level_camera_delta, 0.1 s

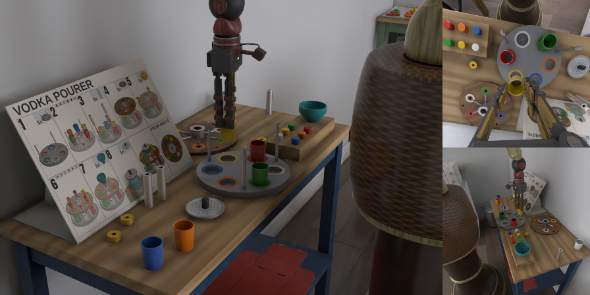R 14 494 1288, 1 100 0, -32 1 -95, 40. Camera 1448, 0 41 91, 100 1 0

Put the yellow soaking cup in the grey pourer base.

R500535501500500501497
